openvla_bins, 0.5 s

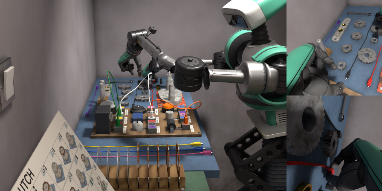R 60 -82 2268, 43 43 79, -83 -15 54, 4, tips 15 34 124, 16 60 125, 7 44 68, -9 41 60, -22 40 54. L -32 -96 1761, 28 81 52, 71 20 -68, 16, tips 15 -25 124, 15 -69 125, 6 -43 74, -10 -40 66, -21 -39 59. Base. Camera 591, -2 -96 -29

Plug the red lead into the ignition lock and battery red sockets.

128 128 128 128 128 128 3 128 131 128 128 127 128 127 127 133 127 127 133 127 127 132 128 128 128 128 128 128 44 128 128 128 128 128 128 128 128 128 128 128 128 128 128 128 128 128 128
